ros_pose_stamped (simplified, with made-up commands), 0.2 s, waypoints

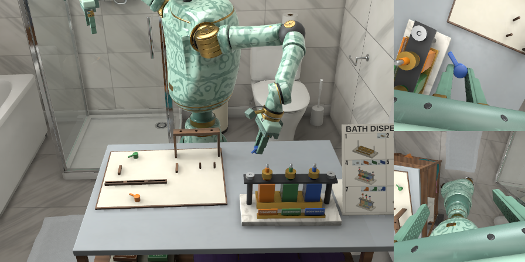R 443 -119 439, 0 0 -100, 0 -100 0, 110. L 49 649 186, 28 -6 -96, -21 -98 0, 21. Base. Camera 668 1741 1032, -29 -80 -53, -93 36 -3
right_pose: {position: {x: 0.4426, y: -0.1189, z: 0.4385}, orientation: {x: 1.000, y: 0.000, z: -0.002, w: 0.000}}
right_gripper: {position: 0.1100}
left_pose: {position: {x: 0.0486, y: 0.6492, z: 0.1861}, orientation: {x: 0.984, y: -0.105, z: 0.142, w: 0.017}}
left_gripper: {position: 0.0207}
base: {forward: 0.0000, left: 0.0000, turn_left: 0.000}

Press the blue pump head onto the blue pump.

right_pose: {position: {x: 0.4426, y: -0.1187, z: 0.4385}, orientation: {x: 1.000, y: 0.000, z: -0.002, w: 0.000}}
left_pose: {position: {x: 0.0191, y: 0.6857, z: 0.2018}, orientation: {x: 0.990, y: -0.024, z: 0.141, w: 0.001}}
left_gripper: {position: 0.0108}
base: {forward: 0.0001, left: 0.0000, turn_left: 0.000}
